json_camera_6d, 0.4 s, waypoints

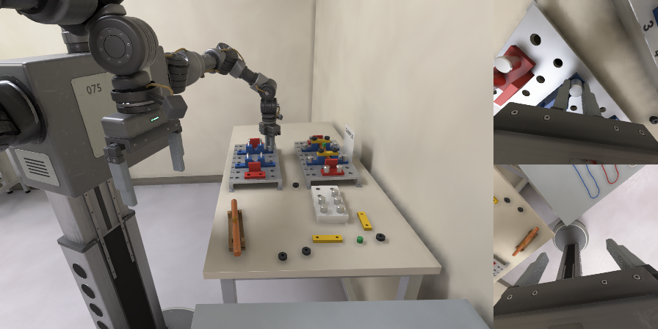R -151 25 479, 6 90 43, -42 41 -81, 110. L 115 -85 1412, 6 90 43, 57 33 -76, 23. Camera 611, -6 -90 -43
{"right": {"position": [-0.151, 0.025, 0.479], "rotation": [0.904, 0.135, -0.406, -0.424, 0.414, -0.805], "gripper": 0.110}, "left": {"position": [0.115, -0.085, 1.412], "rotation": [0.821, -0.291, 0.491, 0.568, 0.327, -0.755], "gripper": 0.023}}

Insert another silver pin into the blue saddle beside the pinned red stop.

{"right": {"position": [-0.151, 0.025, 0.479], "rotation": [0.904, 0.135, -0.405, -0.423, 0.415, -0.806], "gripper": 0.110}, "left": {"position": [0.115, -0.084, 1.412], "rotation": [0.821, -0.290, 0.492, 0.568, 0.327, -0.755], "gripper": 0.038}}
